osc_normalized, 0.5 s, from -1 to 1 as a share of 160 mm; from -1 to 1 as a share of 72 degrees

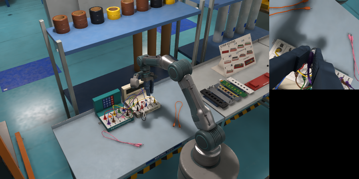R 592 1 219, -34 7 -94, -19 97 15, 10. Base. Camera -483 817 1347, 65 -42 -63, -57 -82 -3

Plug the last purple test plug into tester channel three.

[0.333, -0.016, -0.031, -0.037, -0.325, -0.278, 1.00, 0.000, 0.000, 0.000]
